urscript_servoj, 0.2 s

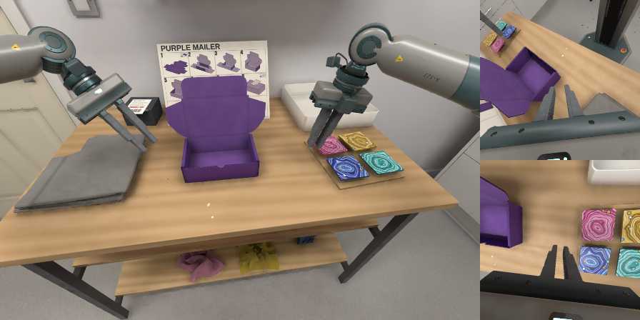R joints 96 57 -80 108 -78 93 -122, 569 -301 99, 5 17 -98, -9 -98 -17, 16. L joints 110 43 -106 89 -42 77 -97, 598 163 129, -23 -53 -82, -72 65 -22, 25. Torso joints 529. Base. Camera 138 -13 461, 73 -12 -67, -16 -99 0
servoj([1.6759, 1.0035, -1.4034, 1.8907, -1.3688, 1.6273, -2.1342]) # right
rq_move(224) # right
servoj([1.9116, 0.7523, -1.8504, 1.5558, -0.7346, 1.3372, -1.6905]) # left
rq_move(206) # left
set_torso([0.529])
set_base([0.000, 0.000, 0.0000])

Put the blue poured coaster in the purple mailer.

servoj([1.6838, 1.1027, -1.4224, 1.9243, -1.4116, 1.7381, -2.2759]) # right
servoj([1.9094, 0.7542, -1.8499, 1.5548, -0.7320, 1.3363, -1.6894]) # left
set_base([0.000, 0.000, 0.0001])
